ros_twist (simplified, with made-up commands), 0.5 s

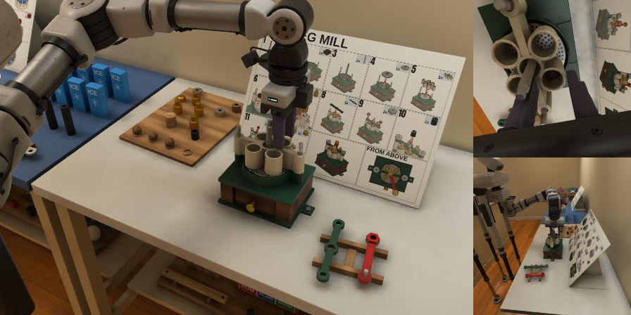R 606 -381 146, 0 0 -100, 99 -17 0, 35. Base. Camera -114 -543 645, 75 27 -60, 33 -95 -1

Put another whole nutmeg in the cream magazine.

twist: {linear: {x: 0.003, y: 0.004, z: 0.046}, angular: {x: 0.00, y: 0.00, z: 0.00}}
gripper: {position: 0.035}
cmd_vel: {linear: {x: 0.000, y: 0.000}, angular: {z: 0.000}}
